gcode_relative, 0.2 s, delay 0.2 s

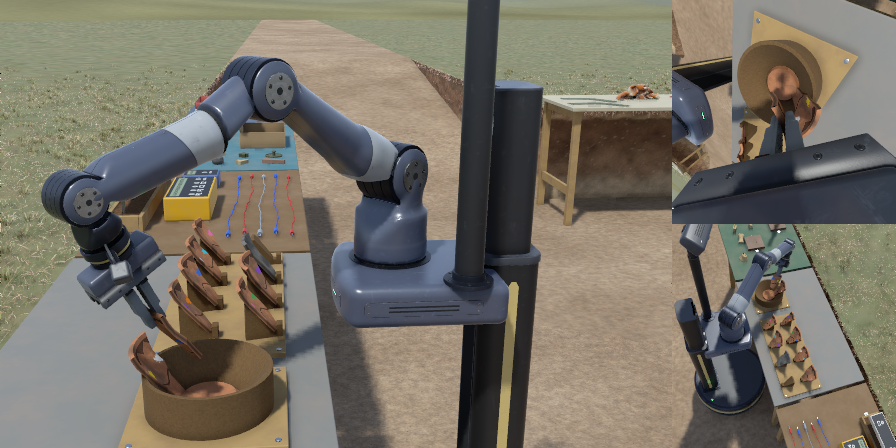R 469 345 177, -35 -28 -89, 70 55 -45, 8. Base. Camera 278 1383 623, -8 -96 -29, -100 8 0

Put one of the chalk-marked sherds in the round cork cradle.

G91 G1 X0.8 Y5.1 Z-17.4 A0.0 B-0.1 C0.5 S0.0
